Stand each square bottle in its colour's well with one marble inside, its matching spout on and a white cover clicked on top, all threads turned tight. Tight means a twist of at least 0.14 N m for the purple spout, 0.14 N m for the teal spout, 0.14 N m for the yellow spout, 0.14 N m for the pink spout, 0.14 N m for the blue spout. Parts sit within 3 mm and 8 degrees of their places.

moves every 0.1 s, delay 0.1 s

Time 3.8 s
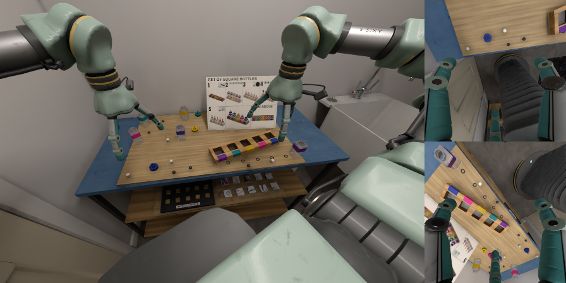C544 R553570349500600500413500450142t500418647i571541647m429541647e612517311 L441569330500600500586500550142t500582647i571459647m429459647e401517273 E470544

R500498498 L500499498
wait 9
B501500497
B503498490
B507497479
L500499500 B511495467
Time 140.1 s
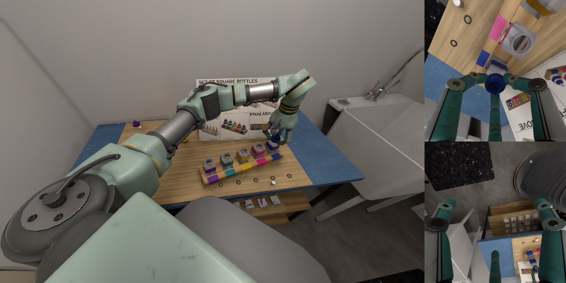C547 R631570240500600500416500554142t500418647i571541647m429541647e625516169 L569608356505600504401504516032t500524646i520489646m479487646e496558345 E532547

L499503500
L498503499
hold
hold
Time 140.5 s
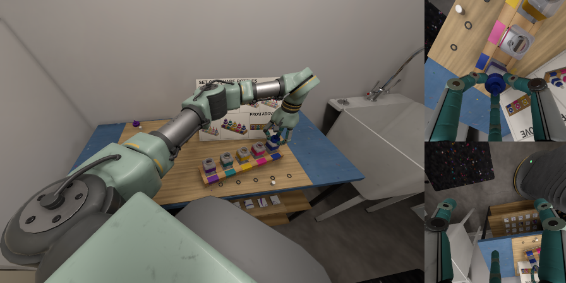C547 R631570240500600500416500554142t500418647i571541647m429541647e625516170 L569608356500600501401500516032t500524646i520489646m479487646e499557344 E532547

hold
L498502500500506500500t500487495i482510491m517509492
L498501500500523500500i481510490m517509491
L498501500500541500500
L498500500500554500500m518508491
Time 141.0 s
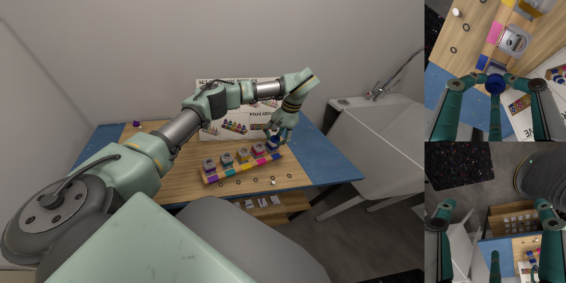C547 R631570240500600500416500554142t500418647i571541647m429541647e625516170 L568608356500600501406500533031t500524646i520488646m479488645e499556344 E532547

L498500499500560500500t500486494i481511490m519509491
L498500499500562500500i481512490
L498500499500563499500t500485494
L499500500500563499500i480512489m520509490
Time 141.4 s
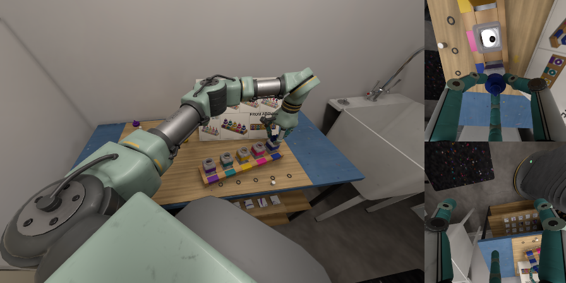C547 R631570240500600500416500554142t500418647i571541647m429541647e625516170 L568608356500600501438499578031t500524646i520488646m479488645e499553344 E532547

L499500500500563500500
L499500499500562500500
L498499499500562500500
L498499499500562500500
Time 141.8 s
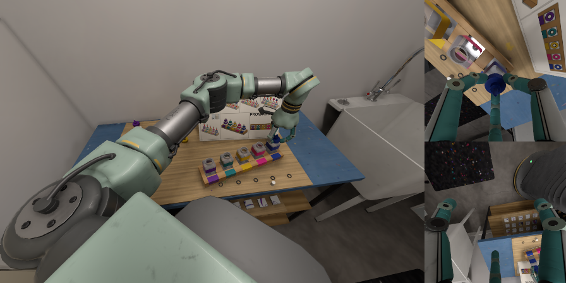C547 R631570240500600500416500554142t500418647i571541647m429541647e625516169 L569608356500600501508499600031t500524646i520488646m479488645e499549344 E532547

L498500499500562500500
L499500499500562500500
L499499499500562500500
L499499499500562500500
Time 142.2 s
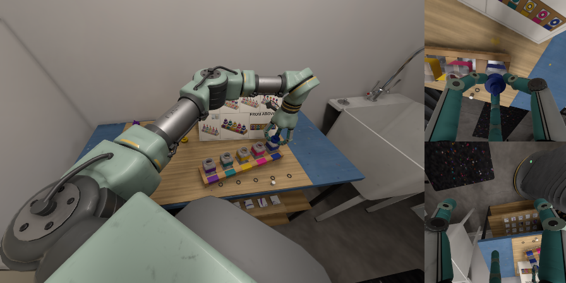C547 R631570240500600500416500554142t500418647i571541647m429541647e625516169 L568608356500600501561499579031t500524646i520488646m479488645e498547344 E532547

L498500499500563500500
L498499499500563500500
L498499500500562500500
L498499500500562500500
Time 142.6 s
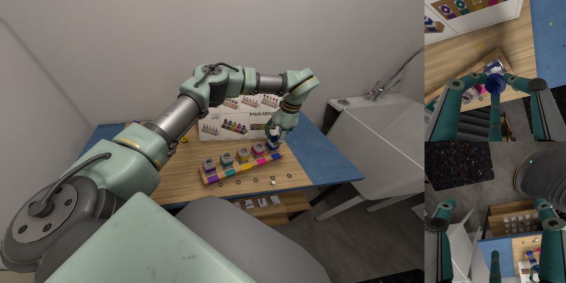C547 R631570240500600500416500554142t500418647i571541647m429541647e625516169 L568608356500600501599500516031t500524646i520488646m479488645e498544344 E532547

L498500500500562500500
L498500499500562500500
L498500499500562500500
L499499499500562500500i481513490m520508491
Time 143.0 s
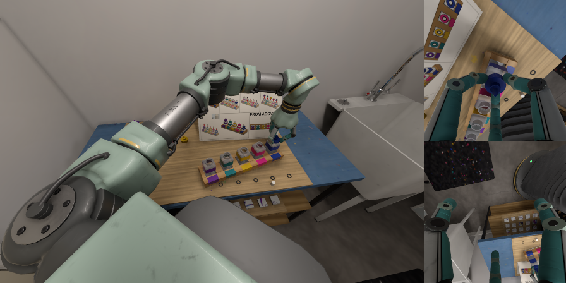C547 R631570240500600500416500554142t500418647i571541647m429541647e625516169 L568608356500600501592500460031t500524646i520488646m479488645e499542344 E532547

L498500499500562500500
L498500499500562500500
L498500500500562500500
L498500500500561500500
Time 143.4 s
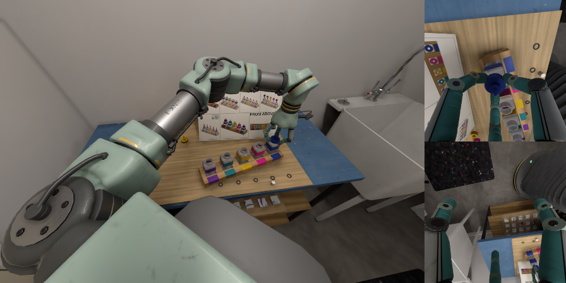C547 R631570240500600500416500554142t500418647i571541647m429541647e625516169 L568609356501600500540500408031t500524646i521489646m480487645e499540343 E532547

L499499500500548500500
Lt501486494i481511489m518508491
hold
hold
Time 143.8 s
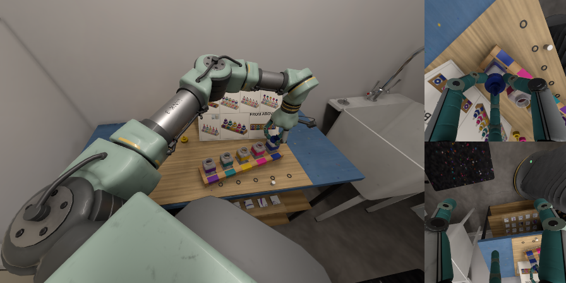C547 R631570240500600500416500554142t500418647i571541647m429541647e625516170 L568609356501600500500500400031t500524646i521489646m479487645e499539343 E532547

Lt501486494i480512489m519509491
Lt501485494i479512489
Lt501487495i482511491m517508492
Lt500494498i492505497m507503497
Lt500501500i501500500m499500500
Lt500502500i502499500m499499500
Lt500503500i502499500m498498500
Li502499500m498498500
Lt500502500
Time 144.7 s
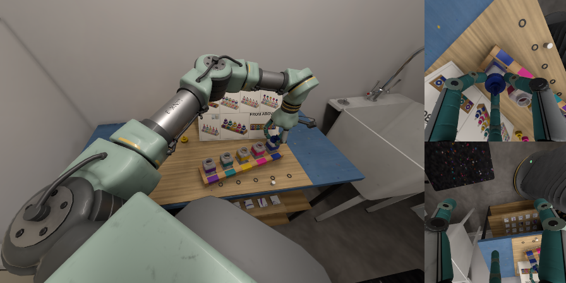C547 R631570240500600500416500554142t500418647i571541647m429541647e625516169 L569609356500600500499500400037t500527646i523487646m477486646e499539343 E532547

Lm500500499
L498498499500499500500t500501500i501499500m499500500
L498498499500481500500t500501500i501499500m499500501
L498499499500458500500t500501500i502499500m498500501
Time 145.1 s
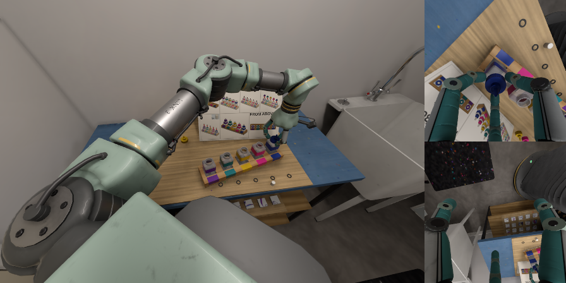C547 R631570240500600500416500554142t500418647i571541647m429541647e625516169 L568609356500600500500500400040t500528646i524487646m476485645e499539343 E532547

L498499499500436500500t500501500
L498499499500425500500t500501500
L498498500500421500500i500499500
L498498500500420500500
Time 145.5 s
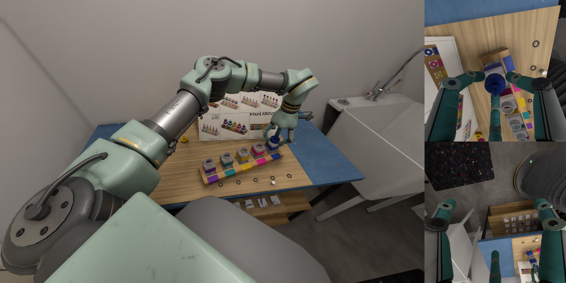C547 R631570240500600500416500554142t500418647i571541647m429541647e625516169 L568609356500600500559500419043t500530646i526486646m475486646e499540343 E532547

L499498499500419500500
L499498499500419500500
L499498499500419500500
L498499499500419500500e501510500
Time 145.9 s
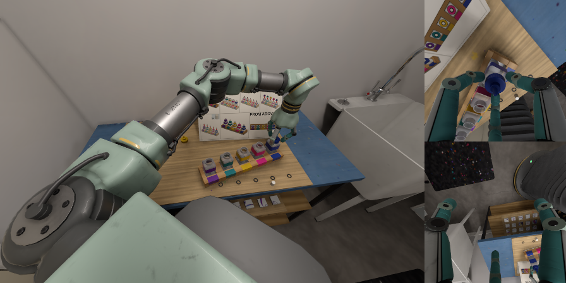C547 R631570240500600500416500554142t500418647i571541647m429541647e625516169 L568608356500600500600500492043t500530646i525485646m475486646e499541343 E532547

L498499500500419500500
L498499500500419500500
L498498500500420500500
L498498500500420500500
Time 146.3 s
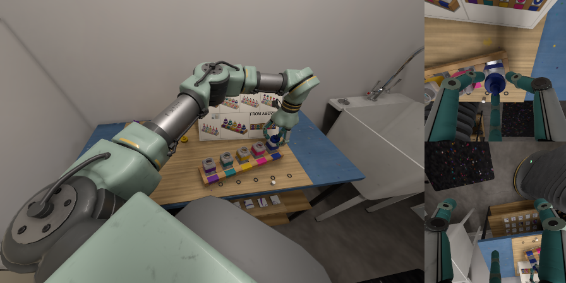C547 R631569240500600500416500554142t500418647i571541647m429541647e625516169 L568608356500600500571500570043t500530646i525485646m475486646e499543344 E532547

L498498499500419500500e501512500
L499498499500419500500
L498498499500419500500
L498499499500419500500
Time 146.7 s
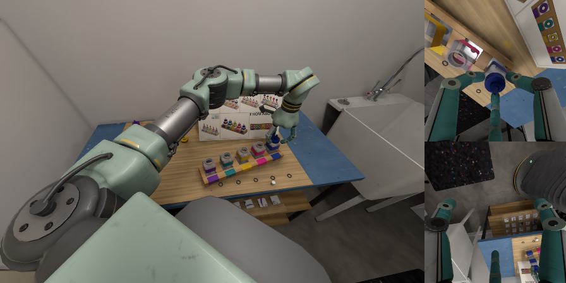C547 R631569240500600500416500554142t500418647i571541647m429541647e625516169 L568608356500600500482500598043t500530646i525485646m475486646e498547344 E532547

L498498500500419500500
L498498499500419500500
L499498500500419500500
L499498499500421500500
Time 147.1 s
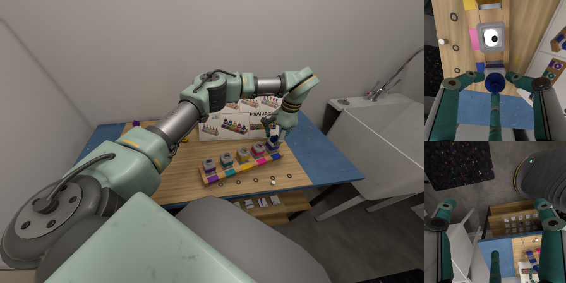C547 R631569240500600500416500554142t500418647i571541647m429541647e625516169 L568608356500600500420500559043t500530647i525485646m475486646e498550344 E532547

L499499499500439500500
L498499499500462500500
hold
hold
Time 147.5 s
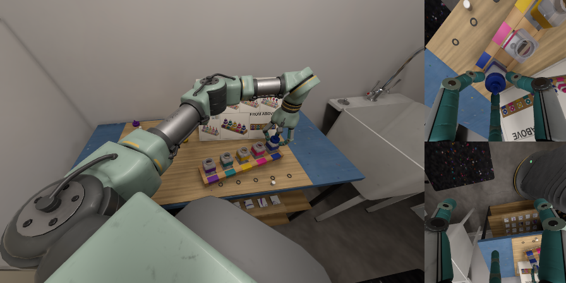C547 R631569240500600500416500554142t500418647i571541647m429541647e625516169 L568608356500600500400500499043t500530647i525485646m475486646e499552344 E532547

hold
hold
Lt500498500i499501500m501501500
Lt500495500i497502500m504502500
L499499500500501500500
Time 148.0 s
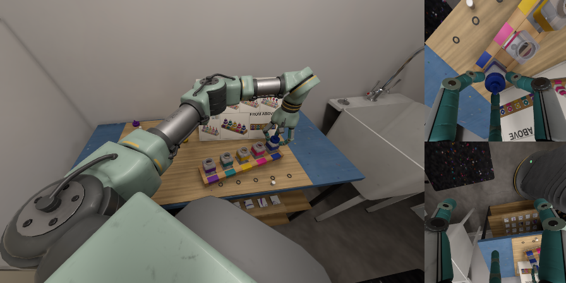C547 R631569240500600500416500554142t500418647i571541647m429541647e625516169 L568608356500600500400500498040t500528646i525486646m476486646e498552344 E532547

L499499500500502500500t500495500i497502500m504502500
Lt500499500i499501500m501500500
L498499499500504499500t500493498i492505497m508505497
L498499499500507499500t500486493i482510491m518510491
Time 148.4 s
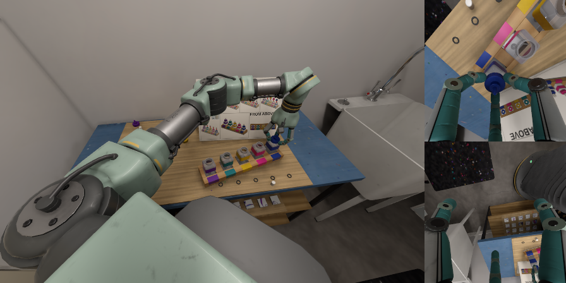C547 R631569240500600500416500554142t500418647i571541647m429541647e625516169 L568608356500600500400500500034t500525647i522487646m478487646e499552344 E532547

L498500499500520499500t500480490i476514486m524514486
L499500499500536500500t500482491i479513488m522512487
L499500500500550500500i478514488m524513487
L499500500500557500500t500482491i477515487m525513486
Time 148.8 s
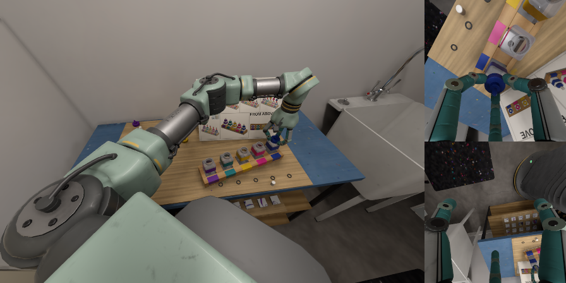C547 R631569240500600500416500554142t500418647i571541647m429541647e625516169 L568608356500600500403500522031t500523645i521487645m479488645e498552344 E532547

L498501500500559500500
L498501499500560500500
L498501499501560500500
L499501499500560499500
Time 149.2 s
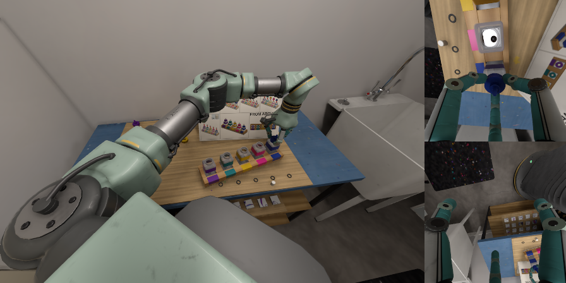C547 R631569240500600500416500554142t500418647i571541647m429541647e625516169 L568609356500600500434500575031t500523645i521488645m479488645e499549344 E532547

L499501499500560499500
L498500500500560500500
L498499500500560500500
L499499499500560500500
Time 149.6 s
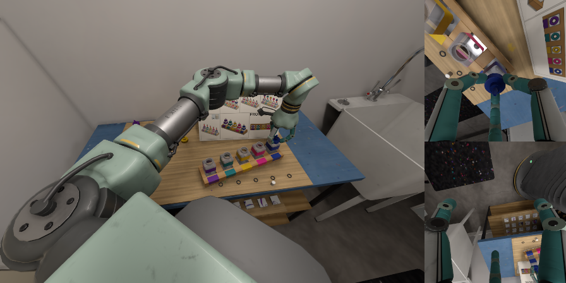C547 R631569240500600500416500554142t500418647i571541647m429541647e625516170 L568609356500600500492500600031t500523645i521488645m479488645e499547344 E532547

L499500499500560500500
L498500499500560499500
L498500499500561499500
L498499499500561499500
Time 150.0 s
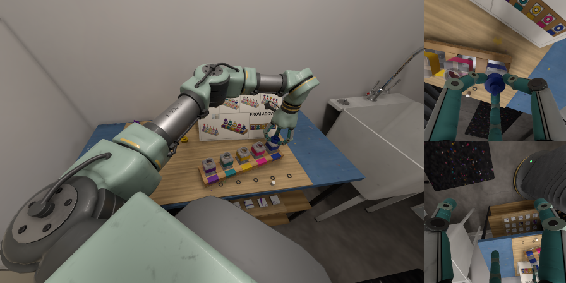C547 R631569240500600500416500554142t500418647i571541647m429541647e625516169 L568609356500600500560500580031t500523645i521488645m480488645e499544344 E532547

L498499499501561500500
L499499499501560500500
L499500499500560500500
L499499500500560500500
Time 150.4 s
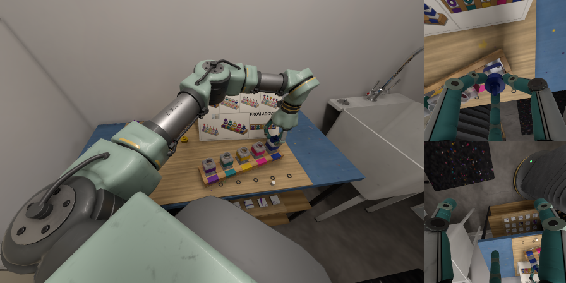C547 R631569240500600500416500554142t500418647i571541647m429541647e625516169 L568609356500600500596500527031t500523645i521488645m480488645e499542343 E532547

L498499500500560500500
L498499500500560499500
L498500500500560499500
L498500500500560499500
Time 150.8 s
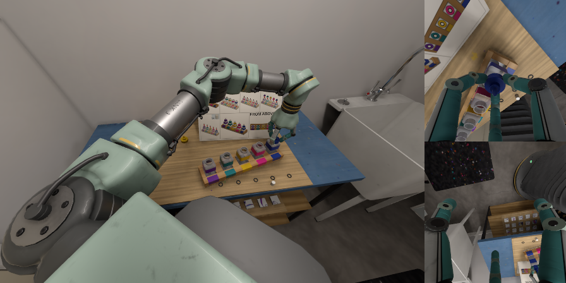C547 R631569240500600500416500554142t500418647i571541647m429541647e625516169 L568609356500600500596500472031t500523645i521488645m479488645e499540343 E532547

L498500499500560500500
L498500499500561500500
L499499499500561500500
L499499500500554500500
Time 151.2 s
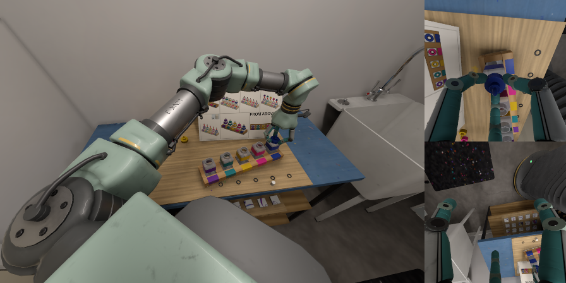C547 R631569240500600500416500554142t500418647i571541647m429541647e625516170 L568609356500600500560500420031t500523645i521488645m480488645e499539343 E532547

L498499500500537500500
hold
hold
hold
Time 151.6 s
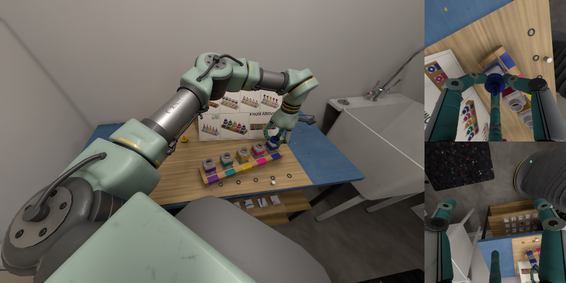C547 R631569240500600500416500554142t500418647i571541647m429541647e625516170 L568609356500600500524500403031t500523645i521488645m480488645e500538343 E532547

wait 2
Lt500489495i485509493m516508492
Lt500498499i497502499m503502499
Lt500501500i501500500m499499500
Lt500502500i502499500m498499500
Lt500502500i502499500m498499500
Lm499499500
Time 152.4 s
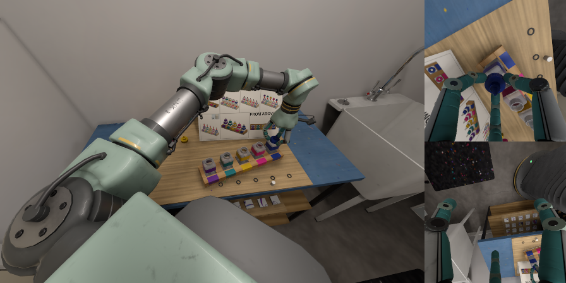C547 R631569240500600500416500554142t500418647i571541647m429541647e625516169 L568609356500600500524500403037t500526646i523487645m477487646e499538343 E532547

L499499499500491500500
L499498499500468500500i499500500
L499498499500445500500i499500500
L499498499500427500500t500501500i500500501m499499500
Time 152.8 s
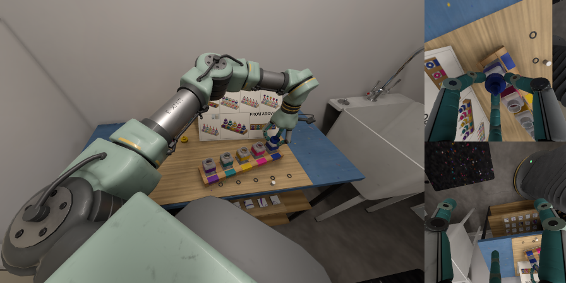C547 R631569240500600500416500554142t500418647i571541647m429541647e625516169 L568609356500600500546500411038t500527646i523486645m477487646e500538343 E532547

L498499499500420500500i501500500
L498499500500417500500t500502500i502499500m498499500
L498499500500417500500t500502501
L499498499500417499500i502499501m499499501
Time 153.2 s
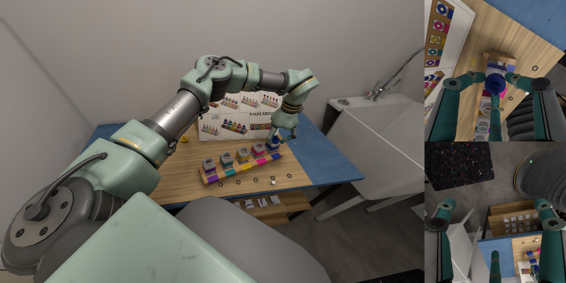C547 R631569240500600500416500554142t500418647i571541647m429541647e625516169 L568609356500600500597500477041t500529646i525486646m475486646e499540343 E532547

L499498499500417500500
L498498499500416500500
L498498499500416500500
L498499499500416500500
